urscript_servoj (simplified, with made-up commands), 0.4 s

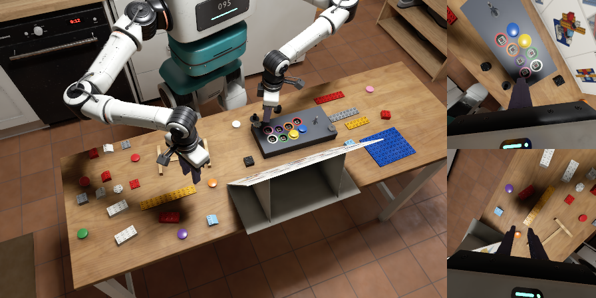R joints 71 61 -66 101 -97 99 116, 459 -341 154, 0 0 -100, -98 -19 0, 34. L joints 91 17 -101 104 -92 79 -45, 385 18 97, -1 -1 -100, 74 -67 0, 0. Torso joints 388. Base. Camera 928 -543 1046, -46 31 -83, 57 82 -1
right: servoj([1.2450, 1.0667, -1.1493, 1.7560, -1.7013, 1.7277, 2.0257])
right: rq_move(187)
left: servoj([1.5830, 0.2981, -1.7667, 1.8180, -1.6006, 1.3742, -0.7840])
left: rq_move(255)
set_torso([0.388])
set_base([0.000, 0.000, 0.0000])

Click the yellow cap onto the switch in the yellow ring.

right: servoj([1.2466, 1.0659, -1.1489, 1.7559, -1.7008, 1.7303, 2.0262])
left: servoj([1.5925, 0.3937, -1.7874, 1.6122, -1.5575, 1.3612, -1.0905])
set_base([0.000, 0.000, 0.0003])
